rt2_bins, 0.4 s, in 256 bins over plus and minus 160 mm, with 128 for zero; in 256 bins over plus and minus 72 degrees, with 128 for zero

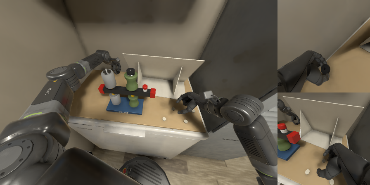R 421 -40 959, -13 49 -87, 97 26 0, 32, tips 16 15 124, 15 79 125, 6 43 74, -10 40 66, -22 39 59. L 659 497 879, 0 0 -100, -100 -8 0, 29, tips 15 -25 124, 24 -68 125, 7 -68 125, -10 -40 60, -21 -40 54. Base. Head 23 44. Camera 98 34 1358, 62 29 -73, 40 -92 -2

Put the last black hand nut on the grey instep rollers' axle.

0 128 128 128 128 128 128 171 128 128 128 128 128 128 128 128 128 128 128 128 128 128 128 128 128 150 128 128 128 218 128 128 128 128 128 128 128 128 128 128 128 127 128 128 126 128 128 128 128 128
